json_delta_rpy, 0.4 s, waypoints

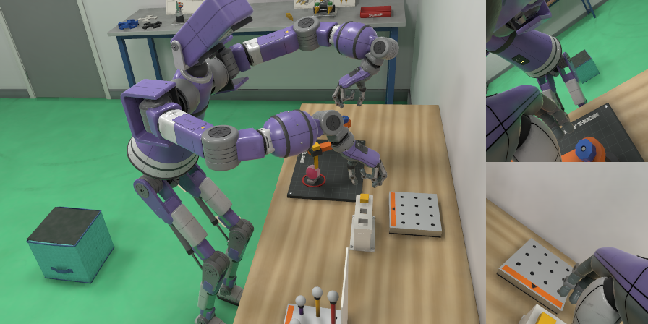R 655 -51 153, 0 0 -100, 96 27 -1, 38, tips 15 20 124, 24 74 126, 6 73 125, -10 40 66. L 495 298 206, 0 0 -100, 93 37 1, 44, tips 15 -17 124, 24 -77 125, 6 -77 125, -10 -40 66. Base. Camera 957 -1116 970, -46 70 -55, 87 48 -12

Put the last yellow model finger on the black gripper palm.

{"right": {"position": {"x": -0.2, "y": 0.5, "z": -25.4}, "rotation": {"roll": 0.3, "pitch": -0.7, "yaw": -1.0}, "thumb": {"thumb_x": 0.1, "thumb_y": 0.1, "thumb_z": 0.0}, "ring": {"ring_x": 0.0, "ring_y": 0.1, "ring_z": -0.4}}, "left": {"position": {"x": 0.0, "y": 0.3, "z": 0.1}, "thumb": {"thumb_x": -0.2, "thumb_y": 0.0, "thumb_z": 0.0}, "index": {"index_x": -0.8, "index_y": 0.0, "index_z": -0.2}, "middle": {"middle_x": 0.0, "middle_y": 0.1, "middle_z": 0.0}, "ring": {"ring_x": 0.0, "ring_y": -0.1, "ring_z": -0.4}}, "base": {"forward": -0.1, "left": -0.2, "turn_left": 0.0}}
